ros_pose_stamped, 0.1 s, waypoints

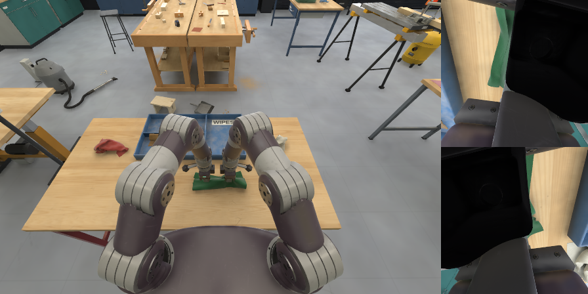R 442 -44 862, 0 0 -100, 100 1 0, 8. L 441 73 862, -1 -1 -100, -100 -1 1, 5. Base. Head 0 52. Camera 19 0 1675, 61 0 -79, 0 -100 0
right_pose: {position: {x: 0.4417, y: -0.0435, z: 0.8621}, orientation: {x: 0.703, y: 0.711, z: 0.003, w: 0.000}}
right_gripper: {position: 0.0081}
left_pose: {position: {x: 0.4405, y: 0.0728, z: 0.8619}, orientation: {x: 0.709, y: -0.705, z: -0.001, w: 0.005}}
left_gripper: {position: 0.0048}
base: {forward: 0.0000, left: 0.0000, turn_left: 0.000}
head: {pan: 0.000, tilt: 0.909}

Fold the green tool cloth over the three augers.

right_pose: {position: {x: 0.4406, y: -0.0444, z: 0.8582}, orientation: {x: 0.702, y: 0.712, z: 0.004, w: 0.001}}
right_gripper: {position: 0.0074}
left_pose: {position: {x: 0.4394, y: 0.0721, z: 0.8612}, orientation: {x: 0.711, y: -0.703, z: 0.000, w: 0.002}}
left_gripper: {position: 0.0651}
base: {forward: 0.0000, left: 0.0002, turn_left: 0.000}
head: {pan: 0.007, tilt: 0.908}
